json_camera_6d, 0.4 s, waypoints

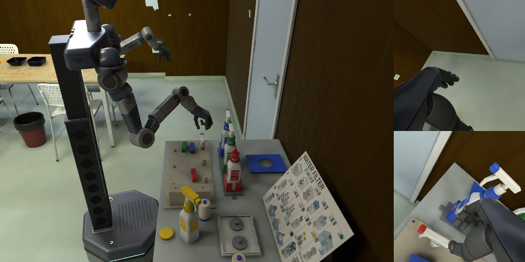R 30 -22 1611, 0 85 53, 100 -2 3, 26, tips 15 26 125, 24 67 125, 6 68 126, -10 40 66, -21 40 59. L -219 -458 1994, 0 85 53, -59 43 -68, 96, tips 15 12 123, 21 -106 124, 4 -106 125, -13 -107 122, -28 -104 102. Base. Camera 986, 0 -85 -53
{"right": {"position": [0.030, -0.022, 1.611], "rotation": [-0.034, -0.527, 0.849, 0.999, -0.016, 0.030], "gripper": 0.026, "thumb": [0.015, 0.026, 0.125], "index": [0.024, 0.067, 0.125], "middle": [0.006, 0.068, 0.126], "ring": [-0.010, 0.040, 0.066], "little": [-0.021, 0.040, 0.059]}, "left": {"position": [-0.219, -0.458, 1.994], "rotation": [0.806, 0.316, -0.501, -0.592, 0.427, -0.684], "gripper": 0.096, "thumb": [0.015, 0.012, 0.123], "index": [0.021, -0.106, 0.124], "middle": [0.004, -0.106, 0.125], "ring": [-0.013, -0.107, 0.122], "little": [-0.028, -0.104, 0.102]}, "base": [0.000, 0.000, 0.000]}

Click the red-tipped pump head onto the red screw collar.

{"right": {"position": [0.031, 0.034, 1.645], "rotation": [-0.034, -0.529, 0.848, 0.999, -0.018, 0.029], "gripper": 0.027, "thumb": [0.015, 0.026, 0.125], "index": [0.024, 0.067, 0.125], "middle": [0.006, 0.068, 0.126], "ring": [-0.010, 0.040, 0.066], "little": [-0.021, 0.040, 0.060]}, "left": {"position": [-0.219, -0.458, 1.994], "rotation": [0.806, 0.317, -0.500, -0.592, 0.428, -0.683], "gripper": 0.096, "thumb": [0.015, 0.012, 0.123], "index": [0.021, -0.106, 0.124], "middle": [0.004, -0.106, 0.125], "ring": [-0.013, -0.107, 0.122], "little": [-0.028, -0.104, 0.102]}, "base": [0.000, 0.000, 0.000]}
